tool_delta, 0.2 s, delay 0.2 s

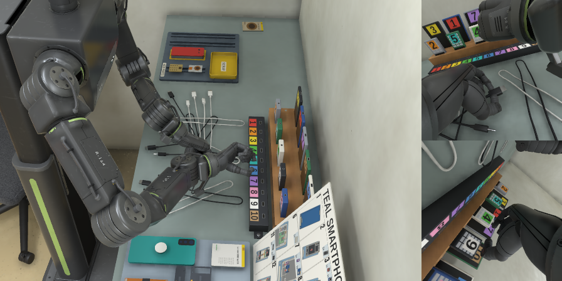R 126 1003 907, 97 14 -21, 22 0 98, 14, tips 14 21 90, 14 58 91, 5 36 63, -9 33 55, -18 32 50. L -22 1080 959, 12 90 -42, -98 4 -20, 4, tips 15 -26 91, 16 -49 92, 5 -37 56, -8 -35 50, -18 -34 45. Base. Camera 1109, 0 71 71, 100 0 0

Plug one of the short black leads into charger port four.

R500500500500500500501t500500500i500500500m500500500r500500500l500500500 L502482478511482532496t501496499i500504498m500500500r500500500l500500500 B500500500
